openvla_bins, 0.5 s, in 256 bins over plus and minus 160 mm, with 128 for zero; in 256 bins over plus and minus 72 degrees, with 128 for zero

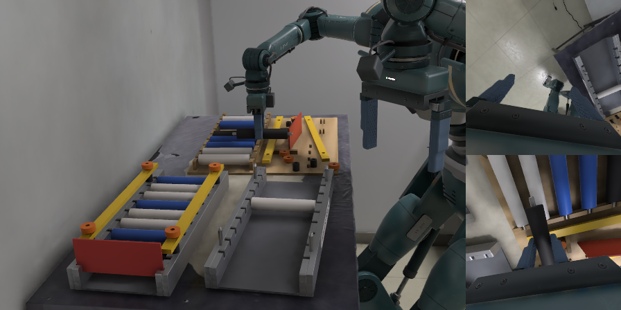R 76 -63 1592, 7 93 35, 19 -36 91, 29. L 235 -6 787, 7 94 35, -52 -26 81, 110. Base. Camera 590, -6 -94 -35

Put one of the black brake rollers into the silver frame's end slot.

154 158 40 128 130 129 48 128 128 128 128 128 128 255 128 128 128
